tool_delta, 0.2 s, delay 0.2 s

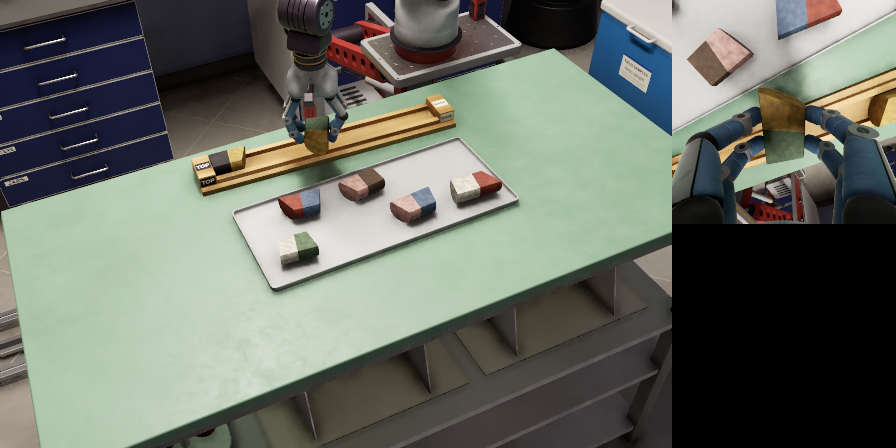R -75 847 1158, 0 100 0, -100 0 2, 42, tips 18 -29 146, 18 29 146, -18 29 146, -18 -29 146. Camera 945, -3 69 73, 100 4 0

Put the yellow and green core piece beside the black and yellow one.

R492563503500500576485t500515496i500478493m500478493r500522493
